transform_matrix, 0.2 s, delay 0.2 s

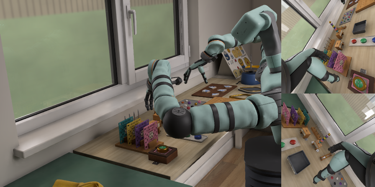R 451 -331 217, 0 0 -100, 100 0 0, 81, tips 13 -10 103, 18 89 104, 3 90 105. L 559 47 194, 0 1 -100, -65 76 1, 58, tips 13 -6 105, 18 -75 106, 3 -78 105. Base. Camera 188 1308 622, 31 -91 -26, -95 -30 -7
right matrix: 0.000 1.000 -0.002 0.451 1.000 0.000 0.003 -0.331 0.003 -0.002 -1.000 0.217; gripper: 0.081; thumb: 0.013 -0.010 0.103; index: 0.018 0.089 0.104; middle: 0.003 0.090 0.105
left matrix: -0.761 -0.649 -0.005 0.559 -0.649 0.761 0.006 0.047 0.000 0.007 -1.000 0.194; gripper: 0.058; thumb: 0.013 -0.006 0.105; index: 0.018 -0.075 0.106; middle: 0.003 -0.078 0.105
base: 0.000 0.000 0.000

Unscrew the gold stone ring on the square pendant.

right matrix: 0.000 1.000 -0.003 0.451 1.000 0.000 0.004 -0.332 0.004 -0.003 -1.000 0.216
left matrix: -0.984 0.176 0.000 0.544 0.176 0.984 0.008 0.060 0.001 0.008 -1.000 0.142; gripper: 0.056; thumb: 0.012 -0.005 0.104; index: 0.018 -0.074 0.105; middle: 0.003 -0.073 0.105
